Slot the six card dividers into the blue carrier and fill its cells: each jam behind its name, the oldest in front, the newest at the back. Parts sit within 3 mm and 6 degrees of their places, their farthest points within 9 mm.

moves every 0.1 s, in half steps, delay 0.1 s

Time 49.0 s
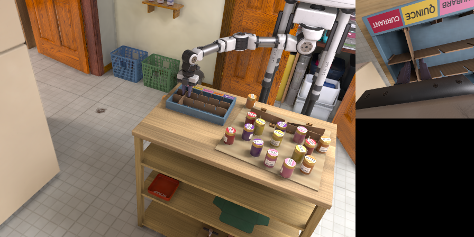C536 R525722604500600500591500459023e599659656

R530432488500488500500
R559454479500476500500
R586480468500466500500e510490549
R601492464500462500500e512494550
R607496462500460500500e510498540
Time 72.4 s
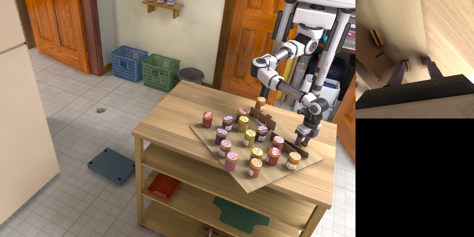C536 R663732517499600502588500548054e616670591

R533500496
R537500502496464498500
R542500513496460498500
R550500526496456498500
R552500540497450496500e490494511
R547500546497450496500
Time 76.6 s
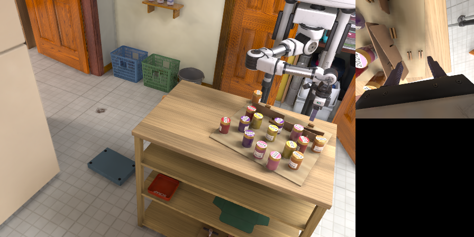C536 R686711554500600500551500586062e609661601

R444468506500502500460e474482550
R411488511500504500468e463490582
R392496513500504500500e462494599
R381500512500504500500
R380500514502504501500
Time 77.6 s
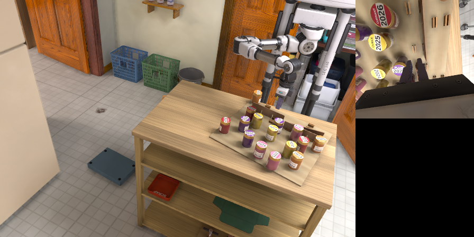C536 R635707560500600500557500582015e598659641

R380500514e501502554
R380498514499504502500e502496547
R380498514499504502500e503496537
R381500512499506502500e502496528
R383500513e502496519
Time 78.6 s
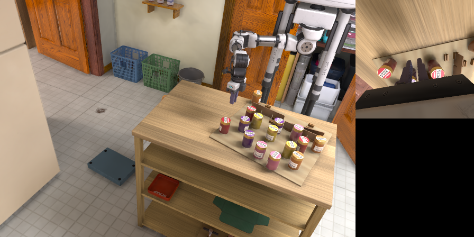C536 R580708566500600500562500578015e598658654

R479574501
R496592500
R500592500
R500578500
R500562500e504526500
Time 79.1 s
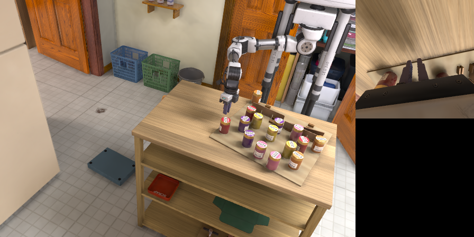C536 R577728567500600501563500578015e600669654

R500542500e503514499
R501526498
R500512491498498499500
R501504480498496499500
R500500471500494500500
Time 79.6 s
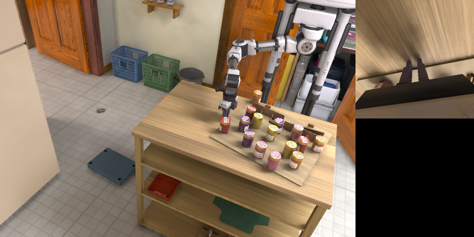C536 R577734565500600500562500578015e600671652

R504500464500490500500
R502500459500490500500
R504500444498488499500
R505500429496488500500
R508500433496488500500
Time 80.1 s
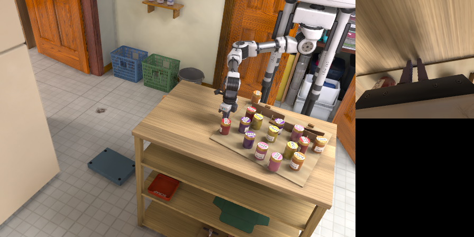C536 R576734558500600503556498583014e599671643

R511500450494490499500
hold
hold
hold
R515502463495494497500e501496480
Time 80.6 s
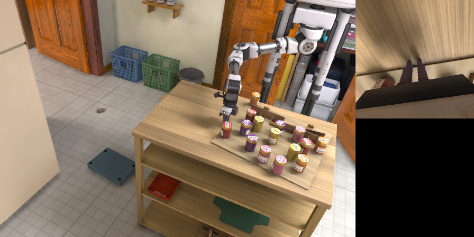C536 R576734554499600503553498585014e599670639

R515502450495490497500
R516502443
R516502457493492497500
hold
hold
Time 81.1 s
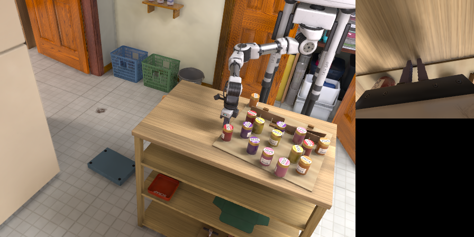C536 R576734549498600503550498587014e600669633

hold
R507498486
R498490495
R494464499
R493432501
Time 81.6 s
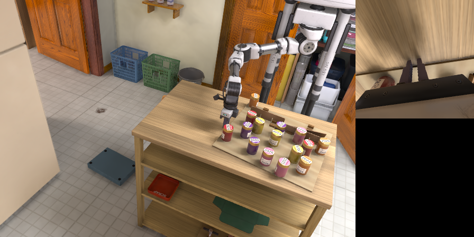C536 R575733548500600502548499588015e600669634

R496408505e493454510
R498404504e494452504
R506414501500502500500e496452505
R521432501500506500500
R552456507500516500500
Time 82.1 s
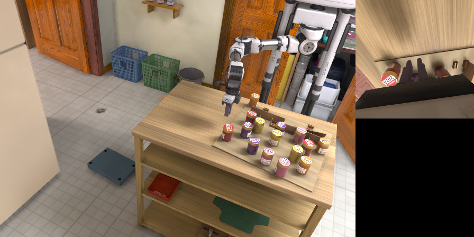C536 R576711549499600500550500587015e598658636

R580474509500526500500
R603486511500532500500
R612486511501534498500e499500515
R616486513501536498500e499498515
R613486514501536498500e500498504
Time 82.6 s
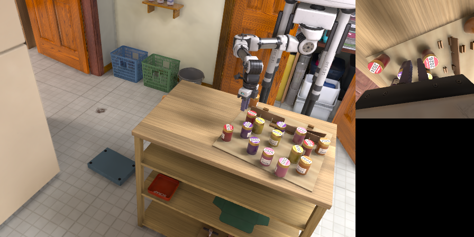C536 R600706552499600500571500571015e598658641

R616488513500536500500
R616488513501536498500e500496491
R616488513501536498500
R611486513501536498500
R603486511500532500500
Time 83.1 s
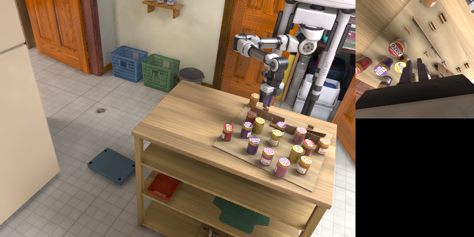C536 R629703555499600500589501546015e598657639

R591490510500528500500
R574492507501522498500
R557494505501518498500e502490477
R540494504501514498500
R525496503
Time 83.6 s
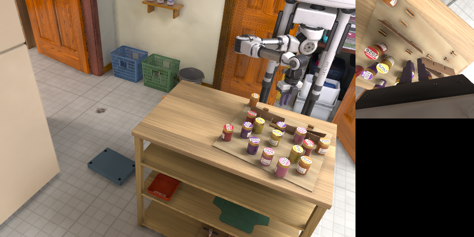C536 R646700557499600500596501528015e599655632

hold
R502500501500502500500
R500500500
hold
hold
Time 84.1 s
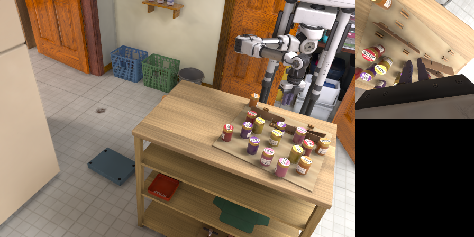C536 R648700557499600500596500526015e599655631

hold
B500497500
B500494500
B500490500
B500486500
B500483500
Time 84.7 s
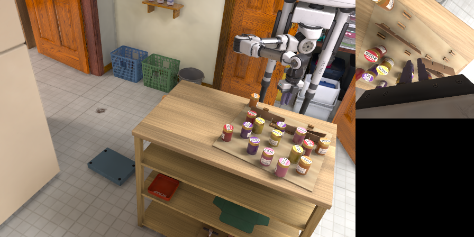C536 R644700559499600500596500526015e595655633

B500480500
B500477500
B500473499
B500470499
B500468500
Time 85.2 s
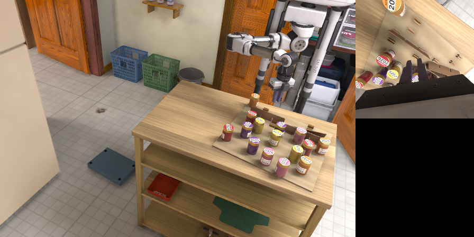C536 R633700564499600500597500526015e584655638

B499465500
B499463500
B500460499
B500459500
B500457500
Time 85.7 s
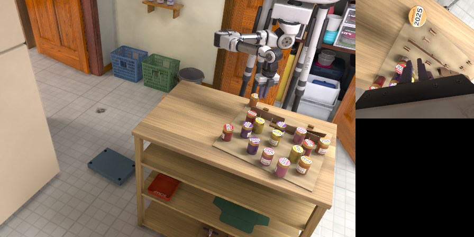C536 R616700572500600500597500526015e567655646

B500455500
B500453499
B500453499
B500452499
B500451500
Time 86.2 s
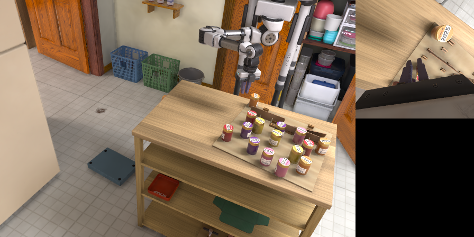C536 R595700582500600500597500526015e546655656

B500451500
B500451500
B500451499
B500451500
B499452500
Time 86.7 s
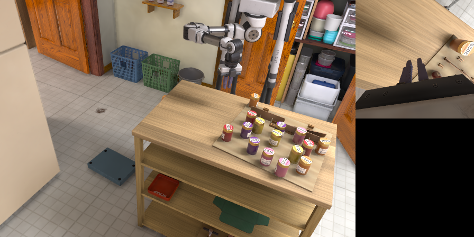C536 R572700593500600500597500526015e524655667

B499454500
B500455499
B500456499
B500457499
B500459500
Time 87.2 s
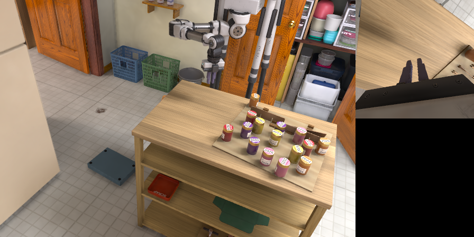C536 R552700603500600500597500526015e503655677

B500462500
B500464500
B500467500
B500469500
B500472500
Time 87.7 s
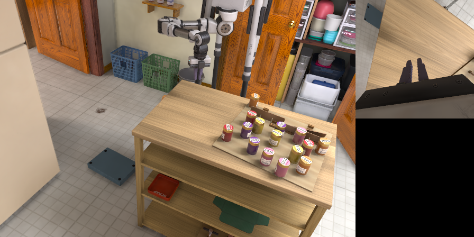C536 R536700610500600500597500526015e487655685

B500475499
B500478499
B500482500
B500485500
B500489500
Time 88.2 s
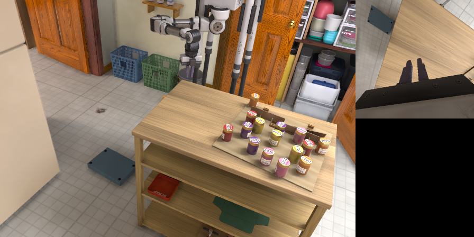C536 R526700615500600500597500526015e478655689

B500492500
B500495500
hold
B500497499
B501494498
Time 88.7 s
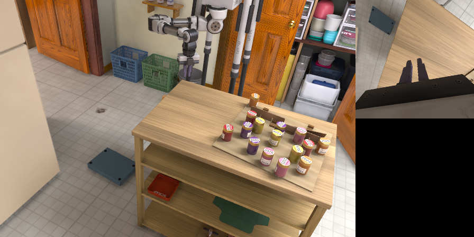C536 R524700616500600500597500526015e475655691

B502490497
B503487495
B503484494
B503480493
B504477492
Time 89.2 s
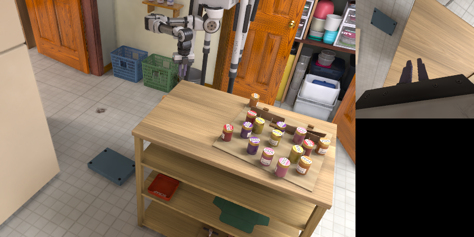C536 R515700619499600500597500524015e468655694

B505474490
B505471489
B506468488
B506465488
B507463487
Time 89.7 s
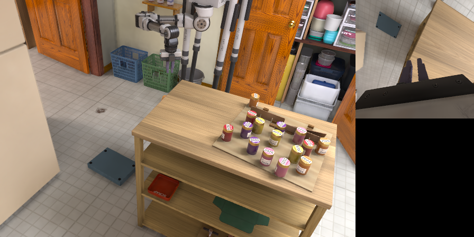C536 R495700626500600500598500520015e451655703

B507461486
B507459485
B507457484
B507455483
B508454483
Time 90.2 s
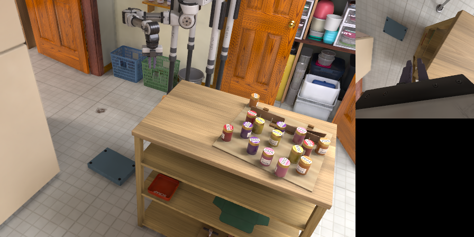C536 R468700638500600500599500515015e428655717

B508453483
B509452483
B509451482
B509451482
B508451482
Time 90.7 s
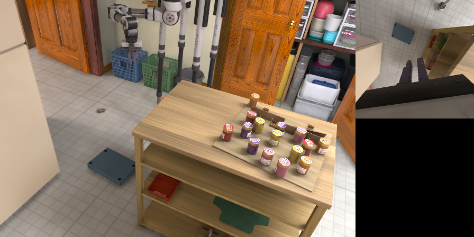C536 R437700652500600500600500509015e402655734

B508451482
B508451482
B509452482
B508452483
B508454483
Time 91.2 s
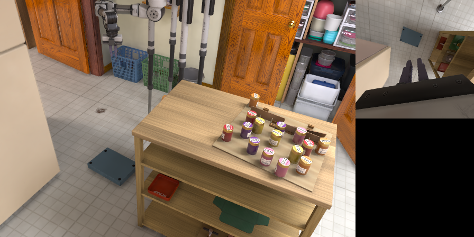C536 R407700669500600500600500503015e378655753

B508455484
B508457484
B507458485
B507460485
B507463486
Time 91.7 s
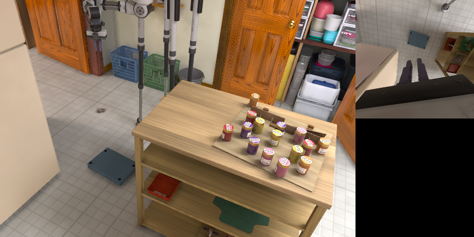C536 R382700686500600500600500497015e357655771

B506465487
B506468489
B505470490
B505474490
B504477491
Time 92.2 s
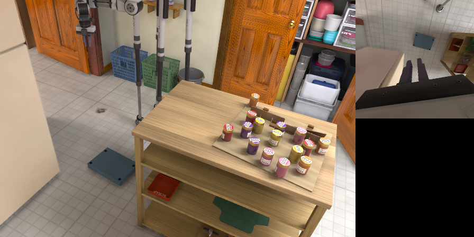C536 R364700698500600500600500493015e342655785

B504480493
B503483494
B502486495
B502490496
B501493498
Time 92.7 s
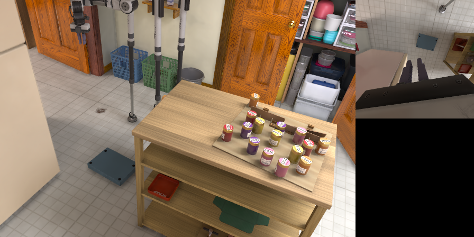C536 R355700705500600500600500491015e335655792

hold
hold
hold
hold
hold
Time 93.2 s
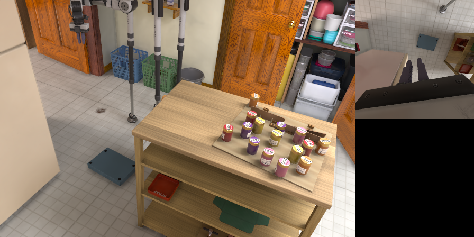C536 R354700706500600501600500491015e334655792

hold
R500502500
R500508500e500508500
R500516500e500516500
R500522500e500524500
R500528500e500528500
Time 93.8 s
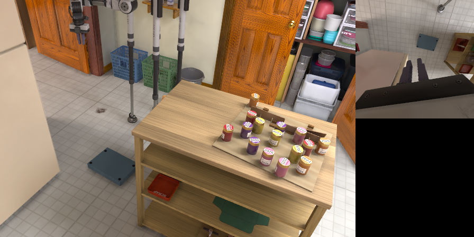C536 R354702706500600501600500491015e334658793

R500536500e500534500
R500544500e500542500
R500548500e500546500
R500552500e500550500
R500554500e500552500
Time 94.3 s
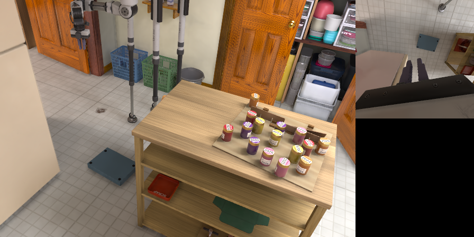C536 R354713706500600501600500491015e334669793

R500550500e500550500
R500548500e500548500
R500548500e500548500
R500548500e500550500
R500546500e500548500
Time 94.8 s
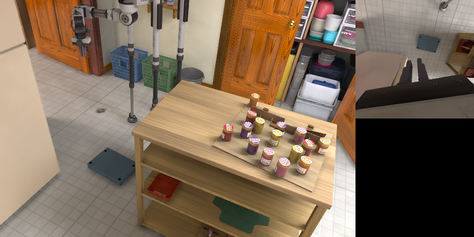C536 R354726706500600501600500491015e334681793

R500546500e500546500
R500544500e500544500
R500542500e500542500
R500540500e500540500
R500542500e500542500
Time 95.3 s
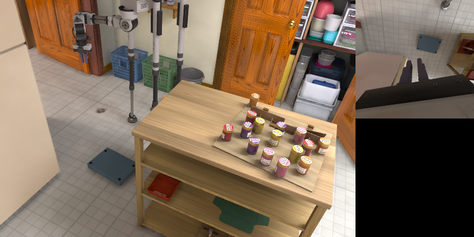C536 R354737706500600501600500491015e334692793

R500542500e500542500
R500540500e500540500
R500538500e500538500
R500538500e500538500
R500536500e500536500
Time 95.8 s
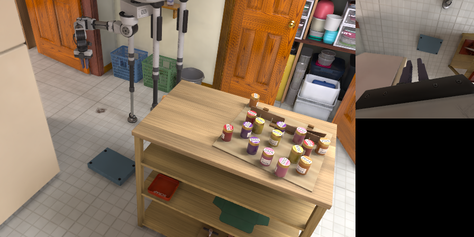C536 R354747706500600500600500491015e334702793

R500534500e500534500
R500534500e500534500
R500534500e500536500
R500534500e500534500
R500534500e500532500
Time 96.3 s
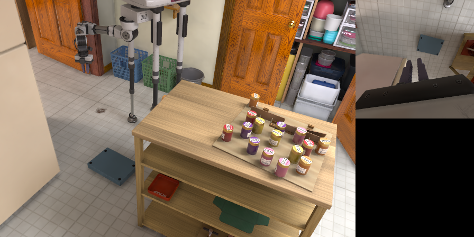C536 R354756706500600501600500491015e334711793

R500534500e500534500
R500534500e500534500
R500534500e500534500
R500534500e500534500
R500532500e497532501
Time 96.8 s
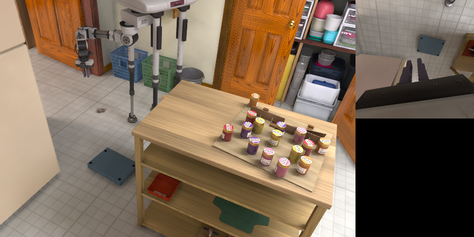C536 R354764706500600501600500491015e334719793

R500538500e500538500
R500542500e500542500
R500540500e500542500
R500538500e500538500
R500538500e500538500
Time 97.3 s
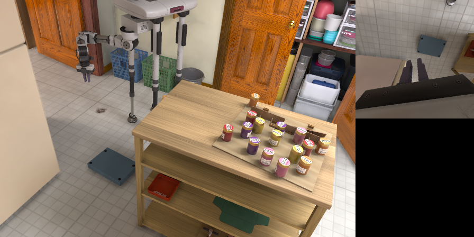C536 R354774706500600501600500491015e334729793

R500540500e500538500
R500538500e500538500
R500538500e500538500
R500536500e500538500
R500538500e500538500
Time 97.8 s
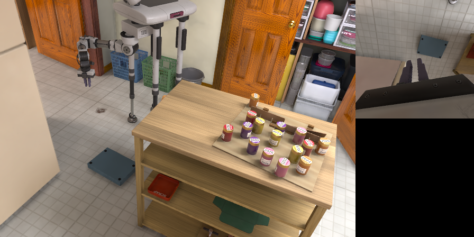C536 R354783706500600501600500491015e334739793

R500536500e500536500
R500534500e500534500
R500532500e500532500
R500530500e497530501
R500534500e498536499
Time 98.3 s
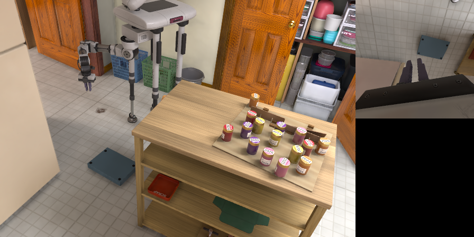C536 R354792706500600501600500491015e334747793

R500536500e498540499
R500532500e500538500
R500524500e498526499
R500516500e500516500
R500514500
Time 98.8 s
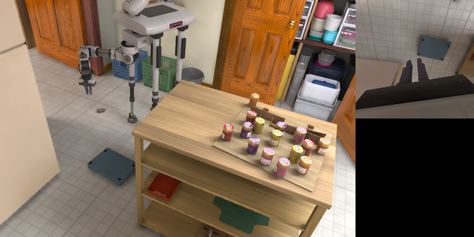C536 R354799706500600500600500491015e334755792

hold
R500502500
hold
hold
R500502500
R500510500e500510500
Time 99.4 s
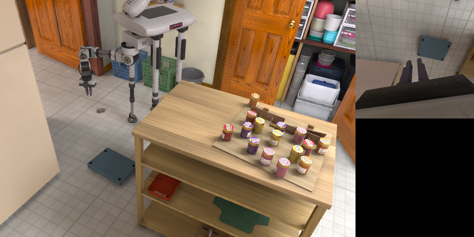C536 R354800706500600501600500491015e334755792

R500522500e500522500
R500536500e500536500
R500544500e500542500
R500554500e500550500
R500554500e500550500
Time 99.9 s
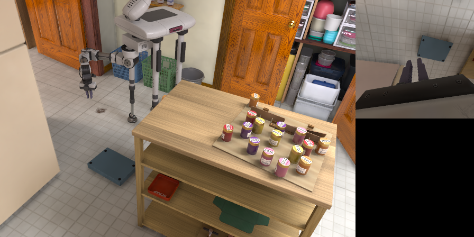C536 R354809706500600501600500491015e334764793

R500552500e500550500
R500548500e500550500
R500548500e500550500
R500546500e500548500
R500546500e500546500
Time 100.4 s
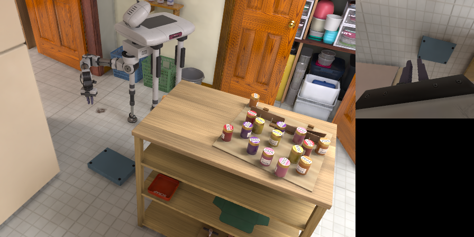C536 R354822706500600501600500491015e334776793

R500546500e500546500
R500548500e500546500
R500546500e500546500
R500544500e500544500
R500542500e500542500
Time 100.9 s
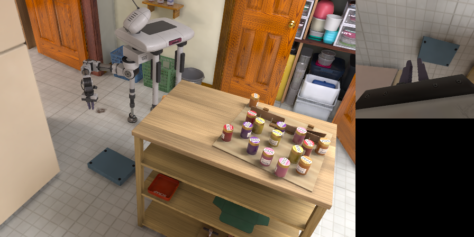C536 R354834706500600501600500491015e334788793

R500540500e500540500
R500540500e500540500
R500538500e500540500
R500538500e500538500
R500536500e500536500
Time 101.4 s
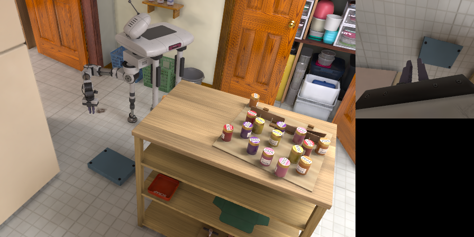C536 R354843706500600501600500491015e334798793

R500530500e498530499
R500520500
hold
Re500504500
R500502500
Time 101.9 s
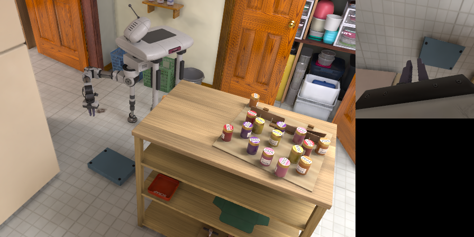C536 R354847706500600500600500491015e334802793

hold
hold
hold
R500494500
R500482500e500482500
R500464500e500464500
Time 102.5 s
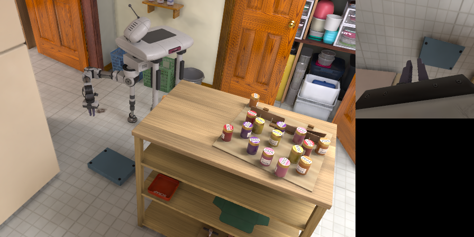C536 R354846706500600501600500491015e334801792

R500450500e500450500
R500442500e500446500
R500440500e500446500
R500446500e500448500
R500452500e500452500
